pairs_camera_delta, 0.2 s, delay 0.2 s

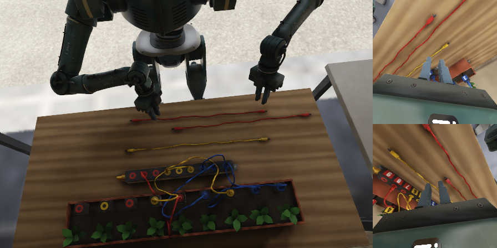R -124 -36 880, 16 64 76, 43 -73 53, 19. L 285 -95 837, 7 70 71, 62 52 -58, 19. Base. Camera 1729, -4 -40 -92

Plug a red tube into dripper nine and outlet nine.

R: position x=-24 y=-10 z=+18 rotation rx=+6.3 ry=-14.9 rz=-1.6 | L: position x=-5 y=+0 z=+33 rotation rx=+10.9 ry=+13.6 rz=+4.1 | base forward=+0 left=+0 turn_left=+0.0
